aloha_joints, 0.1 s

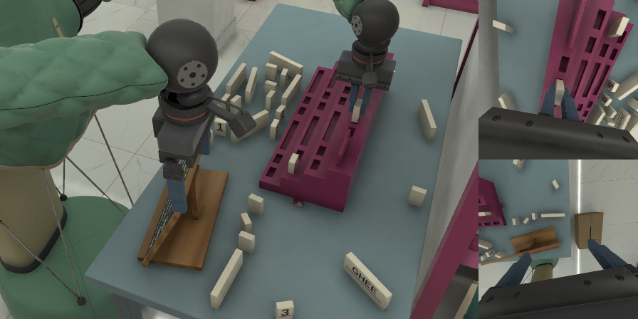R joints -15 126 31 112 -54 87 -144, 619 -407 306, 0 0 -100, 0 -100 0, 110. L joints 118 21 -116 84 -62 79 -43, 856 14 149, 1 0 -100, -99 14 -1, 13. Torso joints 499. Base. Camera 813 -919 877, -16 69 -70, 97 24 0
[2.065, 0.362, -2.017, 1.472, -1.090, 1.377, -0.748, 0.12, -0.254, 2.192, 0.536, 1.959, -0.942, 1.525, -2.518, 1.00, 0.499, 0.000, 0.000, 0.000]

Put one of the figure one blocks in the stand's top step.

[2.054, 0.364, -2.021, 1.481, -1.101, 1.364, -0.742, 0.00, -0.254, 2.191, 0.536, 1.959, -0.942, 1.525, -2.518, 1.00, 0.499, 0.000, 0.000, 0.000]
